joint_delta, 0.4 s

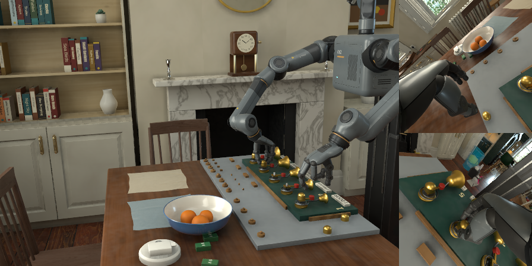R joints 80 13 -125 43 -45 84 12, 478 -56 89, 0 0 -100, -94 -33 0, 22, tips 17 27 124, 25 65 125, 6 66 125, -13 40 66. L joints 12 103 -59 110 23 -12 79, 473 476 182, 0 0 -100, -100 -4 0, 63, tips 17 -7 124, 27 -86 125, 6 -87 125, -13 -40 67. Torso joints 764. Base. Camera 1011 1602 654, -14 -96 -24, -99 15 -3

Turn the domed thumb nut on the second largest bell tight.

R473556537525558457640482t502522492i499488496m500487495r500500497 L501500500501501499499501t500500500i500500500m500499500r500500499 B500500500
